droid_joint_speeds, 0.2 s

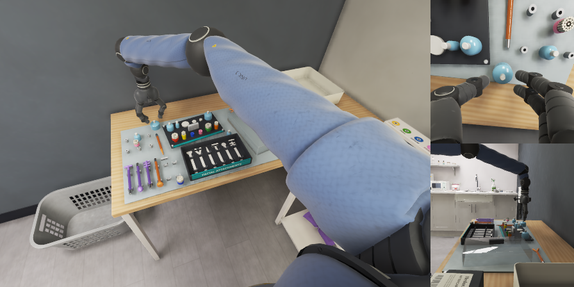R joints 90 2 -115 38 -73 19 39, 1025 -51 82, 0 0 -100, 0 100 0, 46, tips 0 -35 177, 15 33 178, -15 33 178. Torso joints 711. Camera 133 -33 767, 63 -26 -73, -38 -93 0

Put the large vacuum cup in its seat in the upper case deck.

[-0.10, -0.04, -0.03, -0.11, 0.06, -0.01, -0.04, 0.66, 0.000, 0.000, 0.000, 0.000, 0.000, 0.000, 0.000, 0.000, 0.000, 0.000]
